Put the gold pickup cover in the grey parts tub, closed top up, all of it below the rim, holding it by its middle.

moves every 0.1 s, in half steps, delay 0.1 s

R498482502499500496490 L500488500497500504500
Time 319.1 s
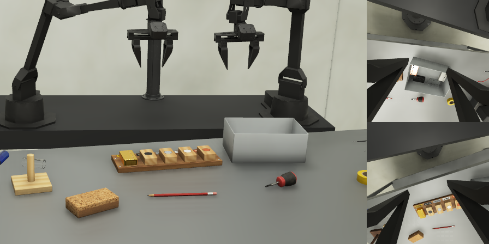C518 R480608709499600500599501516066 L547608716501600501599499516066

R496486489497500495500
R495496471
R489506440495498495500 L502488500
R482516408493498495500
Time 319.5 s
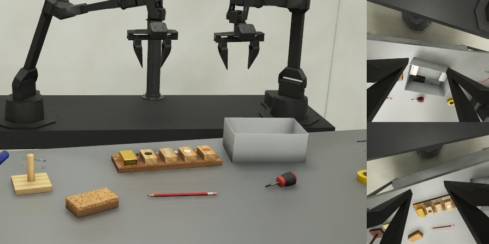C518 R480608707499600500599501517056 L547608716501600501599499516066

R476524383491498494500
R475532366489498494500
R476536356487498494500
R477538351489498494500
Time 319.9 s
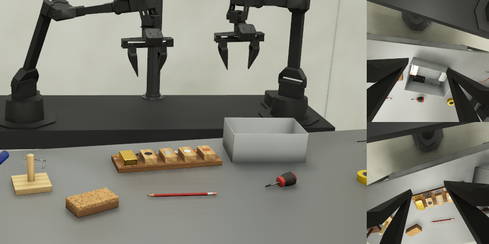C518 R477613688502600495598499519056 L547608716501600501599499516066

R478540349488498496500
R475538350489498494500
R473538352487498494500
R475538352487498494500
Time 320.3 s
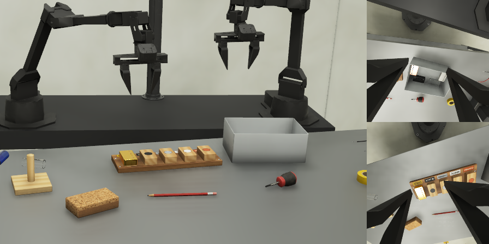C518 R474620669503600491598499521056 L547608716501600501599499516066

R478544359
R482550372490500496500
R486560397492500499500
R491566428496500499500
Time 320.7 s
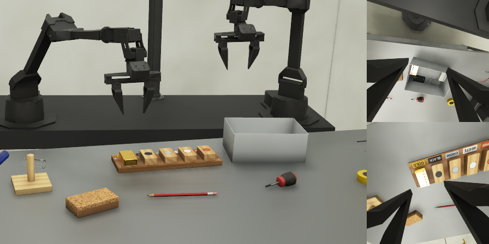C518 R471629649504599488597499523056 L547608716501600501599499516066

R495558455498498500500
R496542475498498500500
R498524488
R499514494498500500500
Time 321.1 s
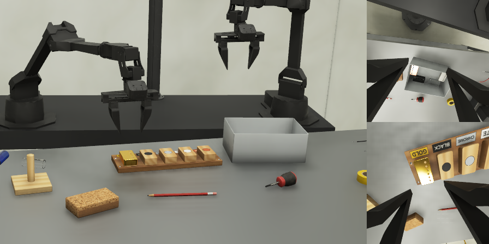C518 R470640642503599487597500523056 L547608716501600501599499516066

R499506496
hold
hold
hold
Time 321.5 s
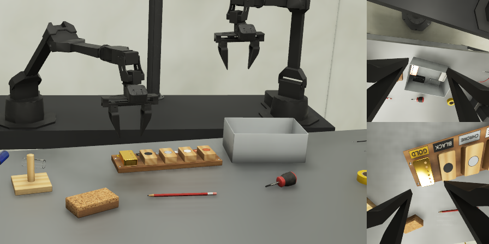C518 R470642642503599488597500524056 L547608716501600501599499516066

hold
R496498497
R494506499496502497500
R492522501496502499500
R492532501
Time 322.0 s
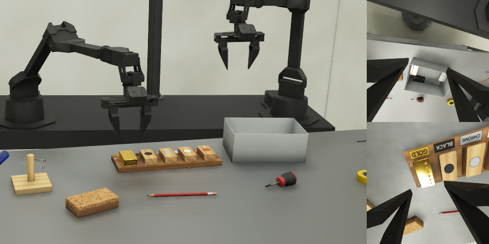C518 R470643642502599488597501524056 L547608716501600501599499516066

R494530499
R496526499496500497500
R500518498
R500514498496500497500
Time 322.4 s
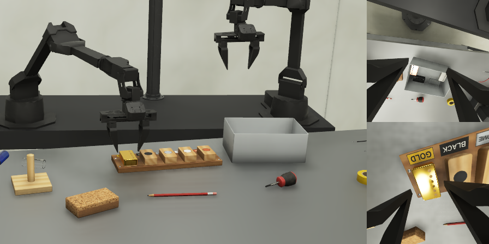C518 R469654643500599489597502523056 L547608716501600501599499516066

R500510498
R500506498
R500502498
R501498496
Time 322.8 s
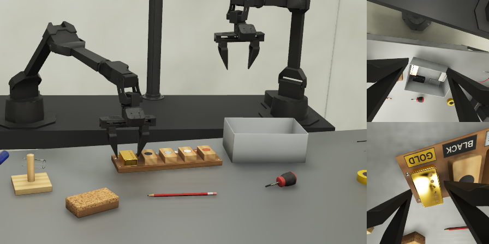C518 R469657643501599488597502523056 L547608716501600501599499516066

hold
hold
R501494496498500500460
R501494496498500500460
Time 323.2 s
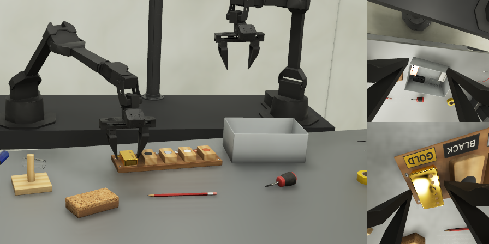C518 R469658643501599488597502523056 L547608716501600501599499516066

R499492496498500500463
hold
R497488493
R499466494496500497500
R501438492495500495500
R503402492
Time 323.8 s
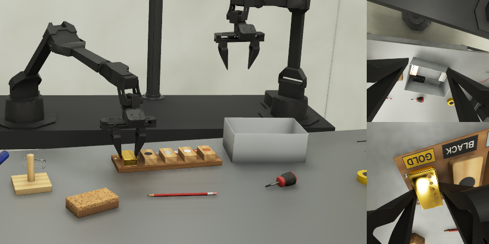C518 R469658643501599488597502523037 L547608716501600501599499516066

R508370499491500492500
R525360522491502491500
R544362552489504490500
R568384582489506490500
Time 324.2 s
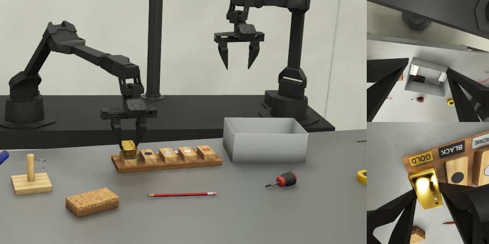C518 R470650644500599490597502522037 L547608716501600501599499516066

R583412602
R591436614491504491500
R594454620493504493500
R592466622495506495500
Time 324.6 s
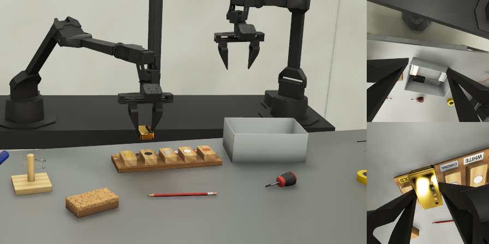C518 R481644659500599488598502518037 L547608716501600501599499516066

R588474621
R586488611495504495500
R580506594495504495500
R564532571
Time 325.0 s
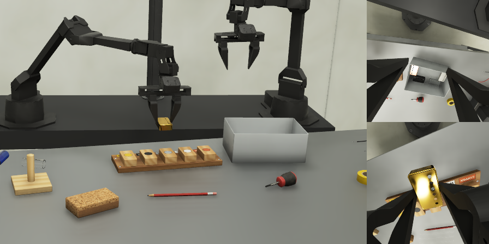C518 R494643677501599487599501515037 L547608716501600501599499516066

R545546550498502498500
R530542529498500498500
R518536515
R511524506
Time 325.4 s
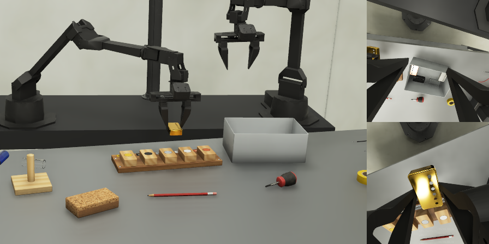C518 R500651685500599487599501514037 L547608716501600501599499516066

R508512501
hold
hold
hold
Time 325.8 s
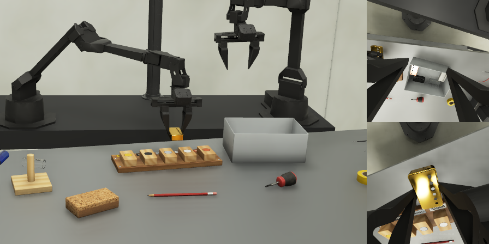C518 R501654686500599487599502514037 L547608716501600501599499516066

R504492501
R504494501
R504506499
R505520497500500498500
R505532497
R503538496
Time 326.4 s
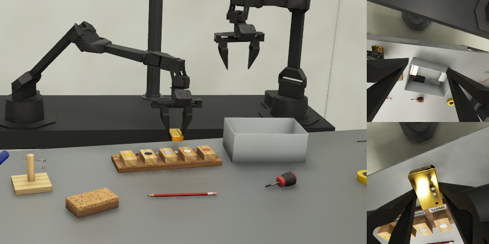C518 R501656686500599487599502514037 L547608716501600501599499516066

R503534496
R501526496
R501518494
R501510494
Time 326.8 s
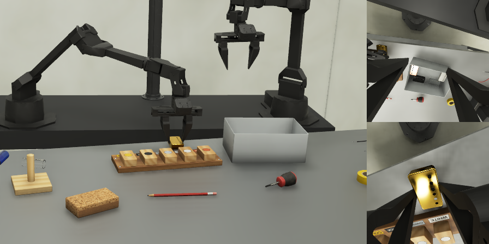C518 R502662686500599487599502514037 L547608716501600501599499516066

R501508494
R501510496
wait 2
R499510496500500498519 L500486500496500501492
hold
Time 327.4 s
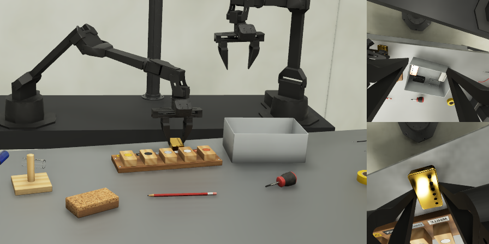C518 R502663686501599487599501515039 L547608716501600501599499516061

hold
hold
R501486496
R503460494499500496500
R507422493497500493500
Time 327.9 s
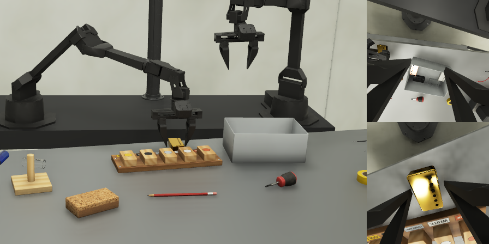C518 R502663685501599487599501515056 L547608716501600501599499516058

R511376494495500491500
R497346493496500489500 L492490497495500503500
R466332497498500489500 L478494486495500505500
R432338497500500490500 L458504473493500507500
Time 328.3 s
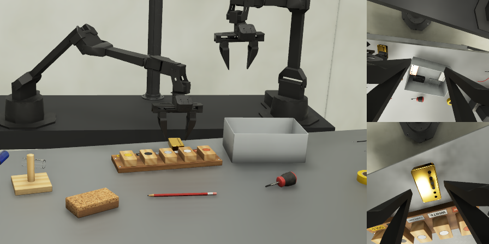C518 R501655686499599488599503515056 L547608716501600501599499516058

R400358494 L434520459491498509500
R375390494502500490500 L415534448491498509500
R361412494502500490500 L403544438491498509500
R355422493504500490500 L396552431491498509500
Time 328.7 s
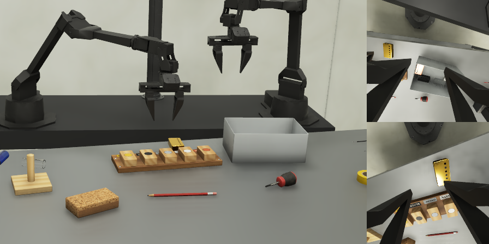C518 R487641685499600490599502515056 L538612710498600498598502517058

R353426495503502492500 L394556426491498509500
R353428497503502492500 L394558426488498510500
R350432498503502494500 L396558429488498510500
R354436499503502494500 L397560433
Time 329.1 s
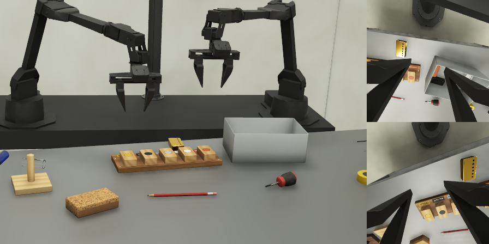C518 R464635684499600495599502516056 L523623699495600494598506518058

R361440498503502496500 L399564437491498507500
R375444498503502496500 L406568444
R393450499503502496500 L418570453495498503500
R415458501 L437566464498500502500
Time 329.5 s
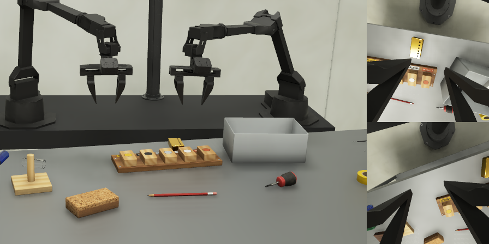C518 R446631683498600498599502516056 L511633691494599492598508519058

R437468502501502496500 L456560473500500500500
R459474504 L473546481500500498500
R475476502 L484528487500498498500
L489512490
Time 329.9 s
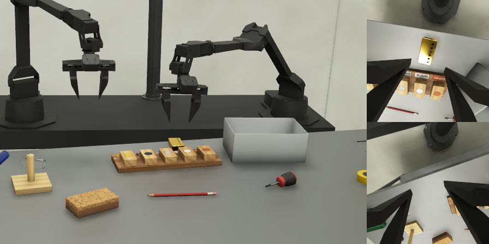C518 R435628683498600501599502515056 L503645687495600493598507519058

L491500492500500500500
L491492492
R495478503
hold
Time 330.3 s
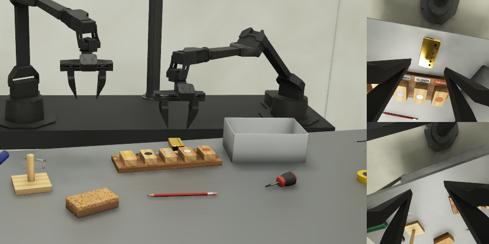C518 R434628683498600501599502515056 L502649686496600494598505520058

hold
hold
L496500499499500504500
L494518501501500504500
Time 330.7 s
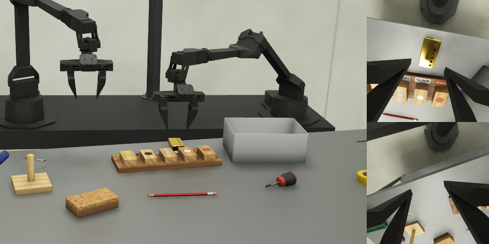C518 R434628683498600501599502515056 L502649685497600495598504520058

L496536501502498502500
L496544501502498502500
L498542500
L496536499
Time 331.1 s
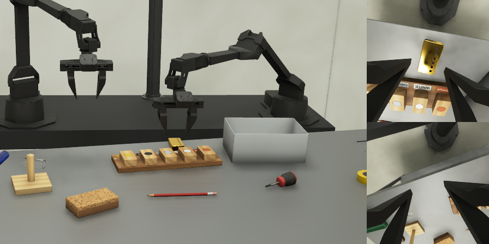C518 R434628683498600501599502515056 L501656686496600496598504520058

L496526497500498502500
L496518497
L498510498
L498504498
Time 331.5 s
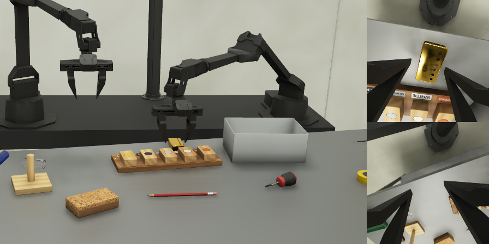C518 R434628683498600501599502515056 L501661686496600496598504521058

hold
L498496498
hold
hold
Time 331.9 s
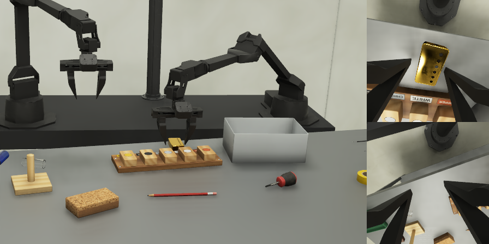C518 R434628683498600501599502515056 L501662686496600497598504521058

hold
L498492498500500502460
L498492498498500502460
L498492498498500502460
L498490498498500502490
